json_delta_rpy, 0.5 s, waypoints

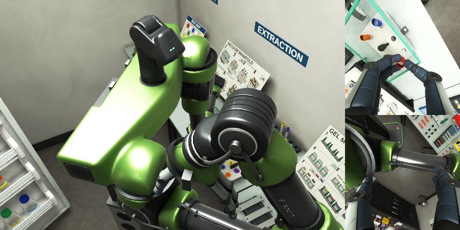R 210 -267 1637, 0 0 -100, 100 0 0, 126, tips 0 -75 146, 12 74 147, -12 74 147. L 28 624 962, 9 -1 -100, -99 5 -9, 3, tips 0 11 144, 12 -11 146, -12 -9 146. Base. Camera 290 -540 2148, -26 66 -71, 95 30 -7

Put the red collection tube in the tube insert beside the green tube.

{"right": {"position": {"x": -0.2, "y": 0.1, "z": 0.0}}, "left": {"position": {"x": -0.1, "y": 0.7, "z": -7.0}, "rotation": {"roll": -0.2, "pitch": 0.1, "yaw": -12.6}, "grip": 0.00, "thumb": {"thumb_x": 0.0, "thumb_y": -12.0, "thumb_z": -5.0}, "index": {"index_x": 0.0, "index_y": 13.0, "index_z": -6.0}, "middle": {"middle_x": 0.0, "middle_y": 11.0, "middle_z": -5.0}}}
